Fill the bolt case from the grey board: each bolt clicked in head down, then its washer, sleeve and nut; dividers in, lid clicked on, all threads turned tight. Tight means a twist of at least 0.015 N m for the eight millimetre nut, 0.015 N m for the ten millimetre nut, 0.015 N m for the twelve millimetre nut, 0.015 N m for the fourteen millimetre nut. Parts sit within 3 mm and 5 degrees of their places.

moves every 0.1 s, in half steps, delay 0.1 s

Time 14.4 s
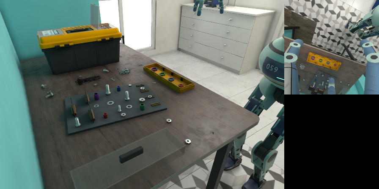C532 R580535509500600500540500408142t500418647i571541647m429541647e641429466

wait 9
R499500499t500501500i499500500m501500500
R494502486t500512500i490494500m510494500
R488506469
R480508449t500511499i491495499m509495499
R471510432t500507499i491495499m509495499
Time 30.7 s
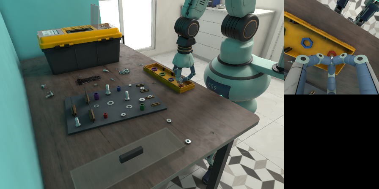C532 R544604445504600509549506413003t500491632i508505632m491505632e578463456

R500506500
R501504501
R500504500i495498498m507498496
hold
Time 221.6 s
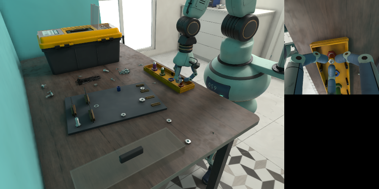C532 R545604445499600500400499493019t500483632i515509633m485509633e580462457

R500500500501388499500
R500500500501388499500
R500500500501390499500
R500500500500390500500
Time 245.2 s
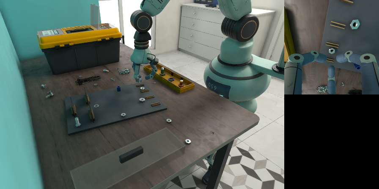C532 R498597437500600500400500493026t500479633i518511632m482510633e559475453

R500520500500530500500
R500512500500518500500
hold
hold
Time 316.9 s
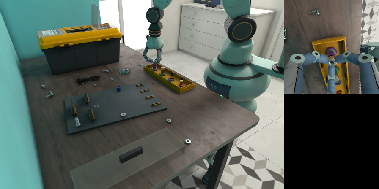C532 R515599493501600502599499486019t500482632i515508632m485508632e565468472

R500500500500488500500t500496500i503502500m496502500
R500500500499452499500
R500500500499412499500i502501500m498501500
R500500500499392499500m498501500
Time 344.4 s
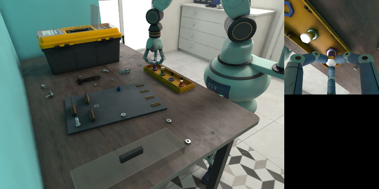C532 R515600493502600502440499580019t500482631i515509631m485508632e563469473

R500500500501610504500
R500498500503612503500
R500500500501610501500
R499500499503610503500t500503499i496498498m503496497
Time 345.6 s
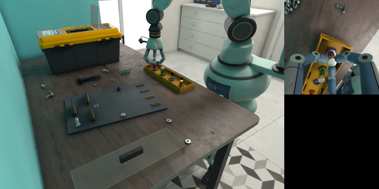C532 R515600493501600503589498546019t500482632i516507631m485509631e563468473

hold
hold
hold
R500500500500508500500t500503498i496500498
R500500500500516500500i495499497m504495497
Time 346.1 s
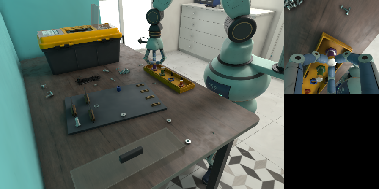C532 R515600493501600503587498550019t500482632i515508632m485508631e564468473

R500500500500520500500
R500500500500518500500
R500500500500496500500i495500498
Rt500504498
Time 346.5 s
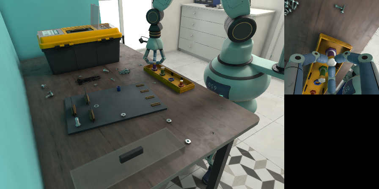C532 R515600493501600503592498539019t500482632i516507631m485509631e563468473

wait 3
Rt500503499i496500499m503496498
Rt500501500i499500500m501499500
Rt500499500i501501500m499501500
Rt500496500i503502500m497502500
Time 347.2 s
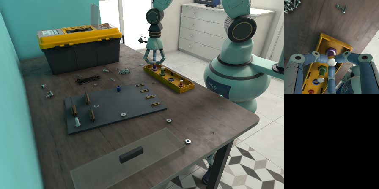C532 R515600493501600503590498543020t500482632i516508632m485509632e564468473

hold
Rt500498500
R500496500i501501500
R499484496m499501501
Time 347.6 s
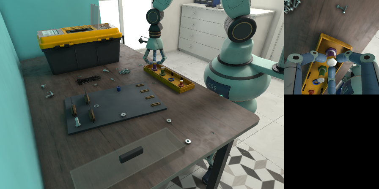C532 R515600493501600503590498543026t500478632i518509632m482510632e563468473

R496470484500498500500i501501501
R493464462500488500500t500499501
R488466441500478500500
R485474427499470499500i500501500m499500500
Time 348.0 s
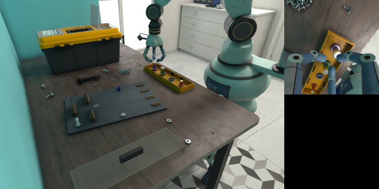C532 R514594487501600503587498548028t500478632i519510633m482511632e568466470

R484482420499466499500
R484488417497464500500
R484490414497464500500
R485492415497464500500
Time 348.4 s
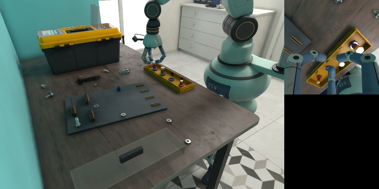C532 R511590470501600503572498569028t500478633i519511632m481511632e571465465

R484492417497464500500
R484492417497464500500
R484492417499466499500
R482492415499464499500
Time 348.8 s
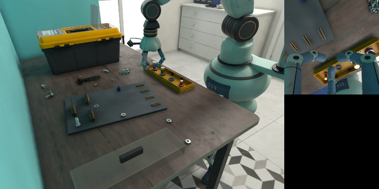C532 R507588451500600502551498586028t500478633i519511632m481511632e570466460

R482492418497464500500
R482492418497466500500
R484492417497466500500
R484492417497464500500
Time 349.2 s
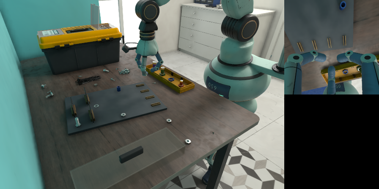C532 R503586431500600502523498597028t500478633i519511632m481511632e566470453

R484492417499464501500
R484492417499464501500
R484492420497466500500
R484494425499468499500
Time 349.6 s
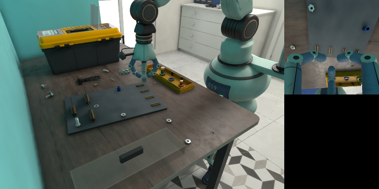C532 R499584412500600501496499600028t500477633i519511632m481511632e563474446

R487494436499472499500
R491496449497478500500
R494498463497486500500
R496498482499494501500
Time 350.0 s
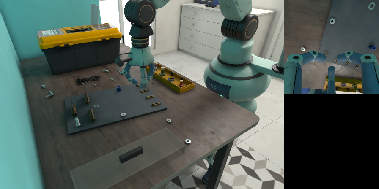C532 R497583402500600500480500598028t500477633i519511632m481511632e561477442

hold
hold
hold
R500500500 B499501500
B497504500
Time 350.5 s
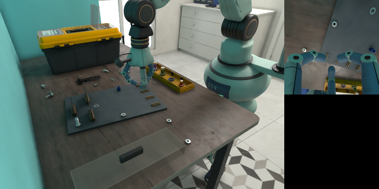C532 R497583400500600500478500598028t500478633i519511632m481511632e561478441

B495509500
B492514500
B489518499
B487522499
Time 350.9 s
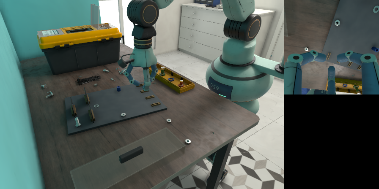C532 R501583398500600500478500598028t500478633i519511632m481511632e566478438

B485526499
B483529500
B482531500
B480533499
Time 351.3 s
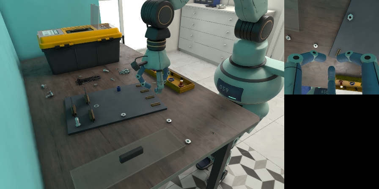C532 R511583393500600500479500598028t500478633i519511632m481511632e575478434

B479535499
B478537499
B478538499
B478538499
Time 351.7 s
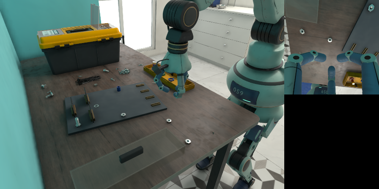C532 R529583385500600500479500598028t500478633i519511632m481511632e596478424

B478537499
B478536499
B480534499
B481532500
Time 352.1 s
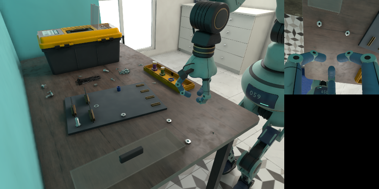C532 R544583378500600500479500598028t500478633i519511632m481511632e608478418

B482530500
B484527499
B486524499
B488520499
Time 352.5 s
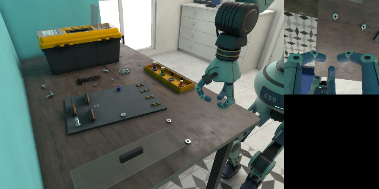C532 R558583371500600500479500598028t500478633i519511632m481511632e622478411

B490516500
B493512500
B496508500
hold
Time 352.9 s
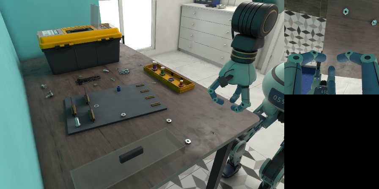C532 R566583367499600500479500598028t500478633i519511632m481511632e630478407

B501501499
B502503497
B503506494
B505509491
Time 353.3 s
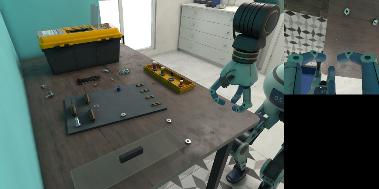C532 R566583367500600500480500598028t500478633i519511632m481511632e630478407

B506511489
B507513487
B509515485
B511518483
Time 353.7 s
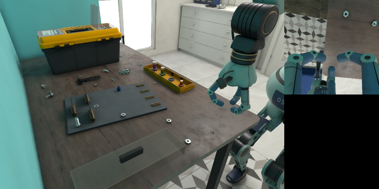C532 R564583365500600500483500599028t500478633i519511632m481511632e630478403

B512520480
B512522478
B514524476
B515526475
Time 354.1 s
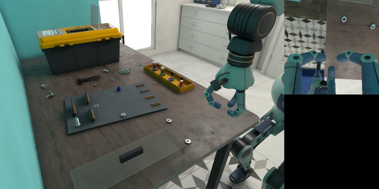C532 R560583361500600500490500599028t500478633i519511632m481511632e628478393

B516528473
B517529471
B519531469
B520532468
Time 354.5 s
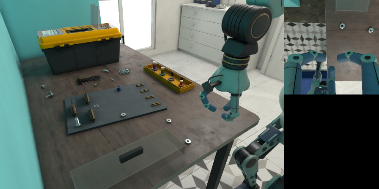C532 R555583358500600500497500600028t500478633i519511632m481511632e625478386

B520534466
B521535465
B522536464
B522537463
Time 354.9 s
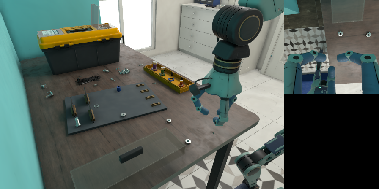C532 R547583352500600500509500600028t500478633i519511632m481511632e619478371

B522537463
B523538462
B524539461
B524539461
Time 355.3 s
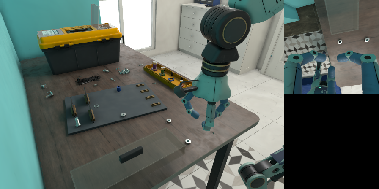C532 R538583348500600500520500598028t500478633i519511632m481511632e612478358

B524539461
B524540460
B523539461
B524539461
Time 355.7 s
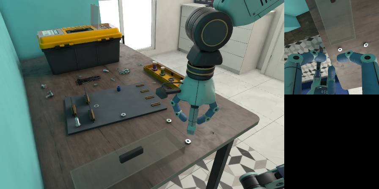C532 R529583345500600500532500595028t500478633i519511632m481511632e604478346

B524539461
B523538462
B522537463
B522536464
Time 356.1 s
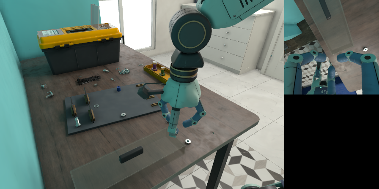C532 R520583343500600500541500591028t500478633i519511632m481511632e596478338

B522536464
B521535465
B520533467
B519531469
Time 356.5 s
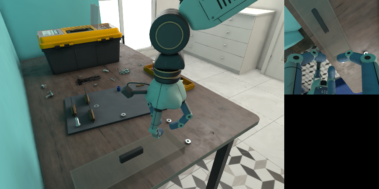C532 R510583342500600500552500585028t500478633i519511632m481511632e584478327

B518530470
B516529472
B516527473
B515525475
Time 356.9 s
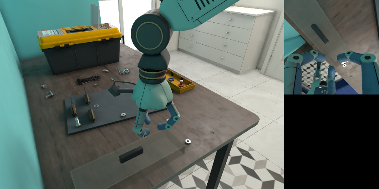C532 R504583342500600500559500581028t500478633i519511632m481511632e577478322

B513523477
B512521479
B511519481
B510517483
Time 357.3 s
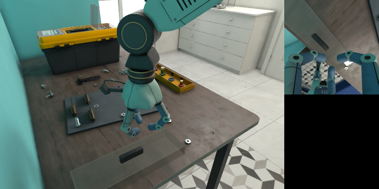C532 R498583343500600500565500576028t500478633i519511632m481511632e568478316

B508514486
B507512488
B506510490
B504508493
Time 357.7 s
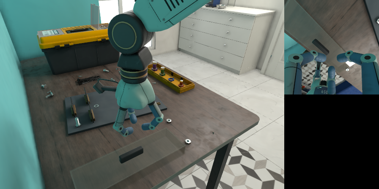C532 R494583343500600500568500573028t500478633i519511632m481511632e564478314

B503505496
B501502498
B504500499
B513499499
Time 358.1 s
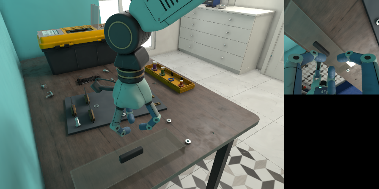C532 R493583343500600500569500573028t500478633i519511632m481511632e563478313

B527498499
B539497499
B550495498
B556494498
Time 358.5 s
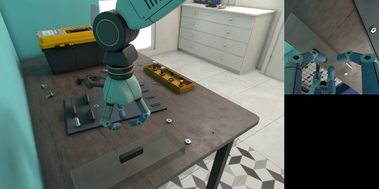C532 R484583348499600500569500572029t500478633i519511632m481511632e554478318

B561494498
B563495498
B561495498
B557495498
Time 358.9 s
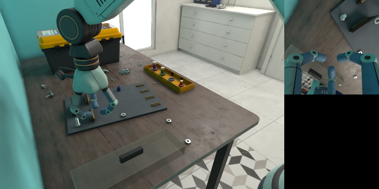C532 R461583362500600500569500572029t500478633i519511632m481511632e531478331

B549495498
B539496499
B528497499
B515499499
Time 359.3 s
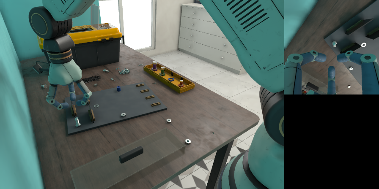C532 R442584373500600500570500572029t500478633i519511632m481511632e511478342

hold
hold
hold
hold
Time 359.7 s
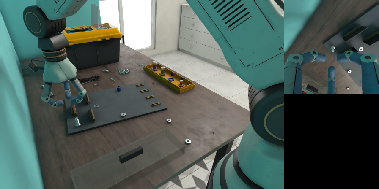C532 R439583374500600500570500571029t500478633i519511632m481511632e508478343

hold
hold
hold
R504516501500498500500t500506499i496498500m504498500
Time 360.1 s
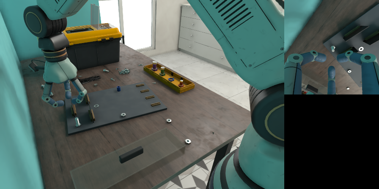C532 R439583374500600500570500572029t500478633i519511632m481511632e508478343

R507534501500494500500
R509544503500492500500t500505500i496498500m504498500
R511546503500492500500t500500499i499499499m501499499
R509538503500494500500t500502499i496497498m504498498
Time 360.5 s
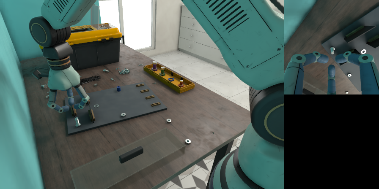C532 R441592375500600500566500575019t500483632i515509632m485509632e506480345

R506526503500496500500t500499500i499499500m501499500
R504512501t500502500i497498499m503498499
Rt500499501i501501501m499501501
R500500500t500501499i498499499m502499499
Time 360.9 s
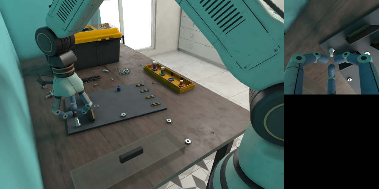C532 R442596375500600500565500576015t500484632i513507632m487508631e505481346

Rt500500501i501501501m499500501
R500502500
R500512500
R500522500500502500500
R499530501
R499532501
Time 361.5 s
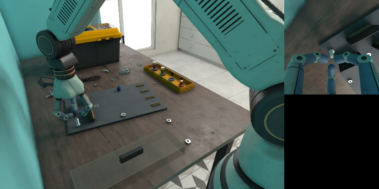C532 R442599375500600500565500576016t500484633i514508632m486507632e503483346

R500526500
R501518499
R500510500
hold
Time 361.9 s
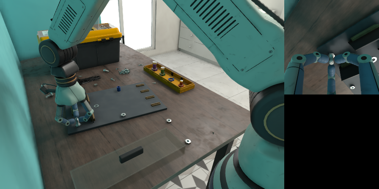C532 R442604375500600500565500576016t500484633i514508632m486507632e502485347

hold
hold
Rt500505500i496498500m504498500
hold
Rt500505500i496497500m504498500
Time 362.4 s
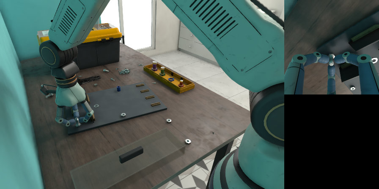C532 R442604375500600500565500576013t500486633i513507633m487507632e502485347

Rt500505500i496497500m504498500
Rt500500499i496497500m500501500
Rt500501499i499499499m502499499
Rt500503497i496498496m504497496
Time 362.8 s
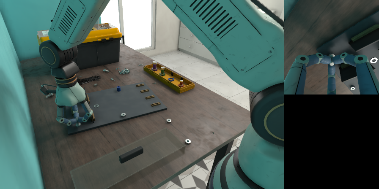C532 R442604375500600500565500576007t500488633i509505633m489506633e502485347

Rm505497496
hold
hold
R500488500i497499498
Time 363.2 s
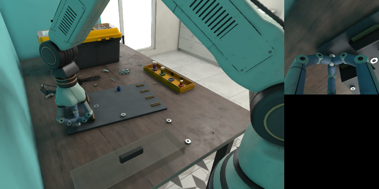C532 R442604375500600500565500576006t500489632i509505632m490506632e502485347

R500472500
R500452500
R506438506
R527440527500498500500
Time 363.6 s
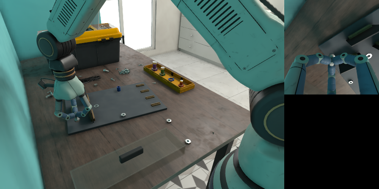C532 R442595376500600500565500576006t500490632i509505632m490506632e506481346

R551450548
R568470562499496499500
R573486569499496499500
R573498569499496499500i496498497m504497497
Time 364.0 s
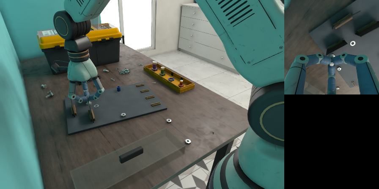C532 R454587386500600500564500577006t500490632i509505632m490506632e513476347

R576500571
R576500569500496500500
R576500569
R574500570501496499500
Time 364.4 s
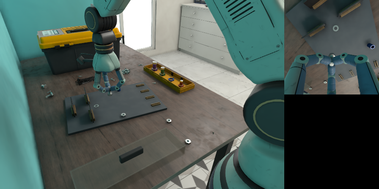C532 R472587403499600499561501579006t500490632i509505632m490506632e521473353

R574500570t500503498
R574500567501496499500i495498497m505496497
R576500569t500504498
R576500569499496499500m506496496
